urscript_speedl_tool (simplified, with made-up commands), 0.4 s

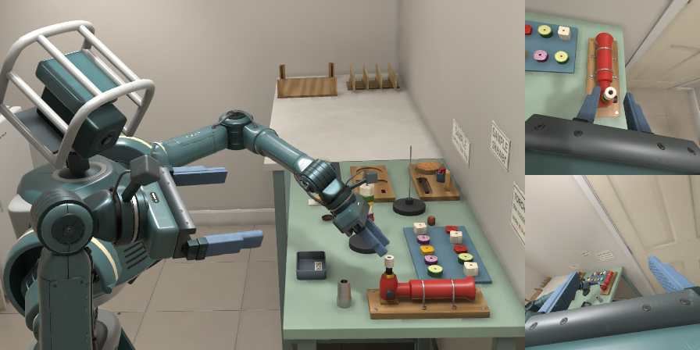R -56 348 751, 88 17 45, 37 34 -86, 110. L 224 716 1299, 63 74 -21, -25 -6 -97, 38. Base. Camera 1754, -2 38 93, 100 6 0

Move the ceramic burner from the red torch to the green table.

right: speedl(in_tool([0.000, 0.000, 0.000, 0.00, 0.00, 0.00]), a=5)
right: rq_move(0)
left: speedl(in_tool([0.021, -0.004, 0.026, 0.02, 0.26, 0.16]), a=5)
left: rq_move(167)
set_base([0.000, 0.000, 0.000])
